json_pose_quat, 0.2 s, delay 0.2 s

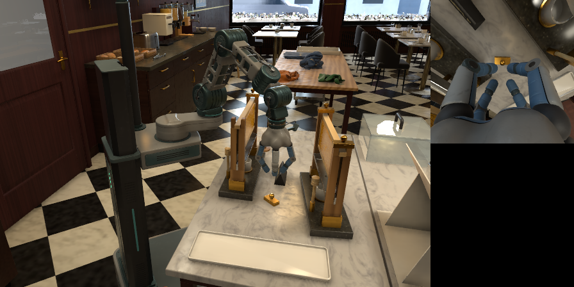R 301 -416 135, 0 -4 -100, -56 -83 3, 33, tips 0 -26 157, 27 0 157, 0 26 157, -27 0 158. Base. Camera -338 -1296 712, 38 83 -41, 91 -42 -1
{"arm": {"position": [0.301, -0.416, 0.135], "rotation": [0.018, 0.956, -0.294, 0.007], "gripper": 0.033, "thumb": [0.000, -0.026, 0.157], "index": [0.027, 0.000, 0.157], "middle": [0.000, 0.026, 0.157], "ring": [-0.027, 0.000, 0.158]}, "base": [0.000, 0.000, 0.000]}

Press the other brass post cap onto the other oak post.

{"arm": {"position": [0.293, -0.425, 0.078], "rotation": [-0.002, 0.948, -0.319, 0.001], "gripper": 0.032, "thumb": [0.000, -0.026, 0.158], "index": [0.026, 0.000, 0.157]}}
